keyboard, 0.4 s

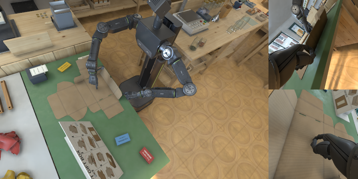R -168 1008 666, -3 94 34, 9 35 -93, 0, tips 28 66 79, 24 91 102, 4 34 53, -8 32 49, -18 31 46. L 107 1021 546, -35 93 -13, 93 33 -15, 0, tips 28 -65 80, 24 -92 102, 4 -34 54, -8 -31 49, -19 -32 46. Base. Camera 1036, 14 84 53, 99 -16 0

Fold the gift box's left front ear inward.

R> a1 w3 index 0 2 -1 L> a39 r26 s17 i4 e4 l8
